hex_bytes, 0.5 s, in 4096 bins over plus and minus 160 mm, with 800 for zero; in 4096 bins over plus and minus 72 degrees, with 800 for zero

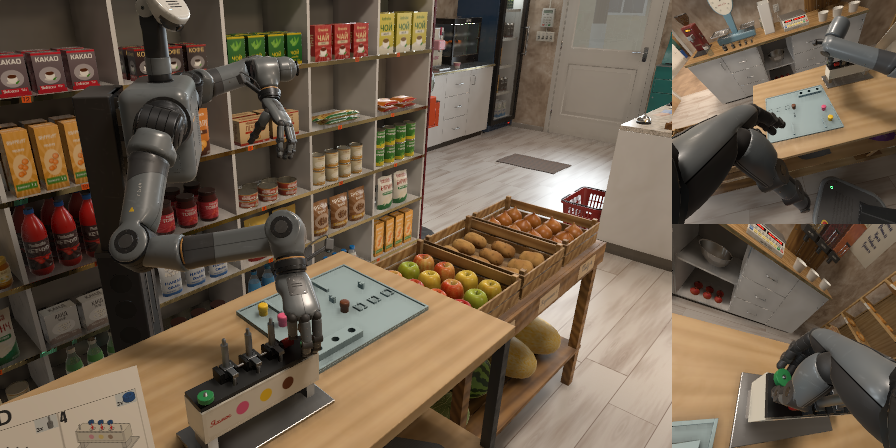R -56 620 861, 0 100 0, 27 0 -96, 25, tips 16 26 123, 25 68 125, 6 69 125, -13 41 58. L -195 397 1465, -34 92 -18, -80 -19 57, 96, tips 17 13 122, 29 -106 123, 6 -107 125, -18 -107 121. Base. Camera 1616, 0 40 92, 100 0 0

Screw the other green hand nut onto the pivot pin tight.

8037FA7F57FD80255EF4D82A93E7A47F277D7D980077F7CA8047FA7F9800800800800800800000800800800800800800800800800800800800800800800
